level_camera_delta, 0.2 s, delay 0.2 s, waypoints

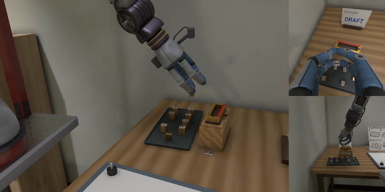R 135 214 649, 63 78 -4, -16 8 -98, 0, tips 18 -6 146, 18 7 146, -18 14 146, -18 -17 146. Base. Camera 1148, -2 35 94, 100 6 0

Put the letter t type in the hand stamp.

R515500488503566499500t500504499i500496498m500495498r500505498 B500500500
